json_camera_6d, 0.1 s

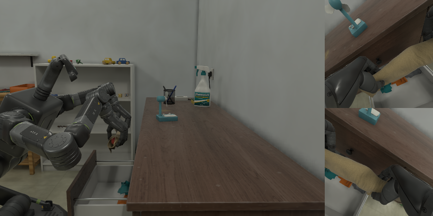R -204 152 1175, -18 93 32, 98 16 10, 24, tips 16 19 125, 21 60 126, 4 56 126, -13 52 122, -28 53 110. L -212 120 1358, -15 98 8, -98 -15 -10, 6, tips 15 -31 124, 22 -55 127, 4 -49 125, -13 -47 122, -28 -49 109. Base. Camera 1108, 1 -98 -18
{"right": {"position": [-0.204, 0.152, 1.175], "rotation": [-0.041, -0.336, 0.941, 0.983, 0.155, 0.098], "gripper": 0.024, "thumb": [0.016, 0.019, 0.125], "index": [0.021, 0.060, 0.126], "middle": [0.004, 0.056, 0.126], "ring": [-0.013, 0.052, 0.122], "little": [-0.028, 0.053, 0.110]}, "left": {"position": [-0.212, 0.120, 1.358], "rotation": [0.083, 0.097, -0.992, -0.985, -0.146, -0.097], "gripper": 0.006, "thumb": [0.015, -0.031, 0.124], "index": [0.022, -0.055, 0.127], "middle": [0.004, -0.049, 0.125], "ring": [-0.013, -0.047, 0.122], "little": [-0.028, -0.049, 0.109]}, "base": [0.000, 0.000, 0.000]}

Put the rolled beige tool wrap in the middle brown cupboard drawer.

{"right": {"position": [-0.210, 0.167, 1.196], "rotation": [-0.034, -0.338, 0.941, 0.982, 0.164, 0.094], "gripper": 0.009, "thumb": [0.017, 0.045, 0.119], "index": [0.021, 0.048, 0.122], "middle": [0.004, 0.049, 0.123], "ring": [-0.012, 0.048, 0.120], "little": [-0.027, 0.052, 0.110]}, "left": {"position": [-0.219, 0.135, 1.378], "rotation": [0.075, 0.101, -0.992, -0.984, -0.156, -0.091], "gripper": 0.000, "thumb": [0.017, -0.053, 0.118], "index": [0.020, -0.039, 0.121], "middle": [0.004, -0.044, 0.122], "ring": [-0.013, -0.048, 0.121], "little": [-0.028, -0.049, 0.109]}, "base": [0.000, 0.000, 0.000]}
